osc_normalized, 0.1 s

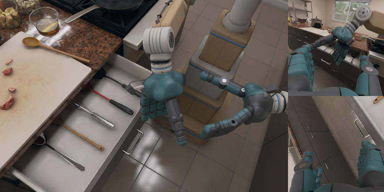R 674 -46 975, 41 44 -80, -48 -64 -60, 156, tips 0 -96 181, 43 93 184, 14 93 184, -14 93 184, -43 93 184. L 576 40 1042, 43 -88 -19, -87 -46 15, 156, tips 0 97 180, 43 -93 183, 14 -93 183, -14 -93 183, -43 -93 183. Camera 979 -5 1612, -48 -21 -85, -50 86 7

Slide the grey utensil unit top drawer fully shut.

[-0.020, 0.024, -0.114, 0.011, -0.001, -0.058, -1.00, 0.000, 0.000, 0.000, 0.000, 0.000, 0.000, 0.000, 0.000, 0.000, 0.000, 0.000, 0.000, 0.000, 0.000, 0.000, 0.000, 0.000, 0.000, 0.000, 0.000, 0.000, -1.00, 0.000, 0.000, 0.000, 0.000, 0.000, 0.000, 0.000, 0.000, 0.000, 0.000, 0.000, 0.000, 0.000, 0.000, 0.000]
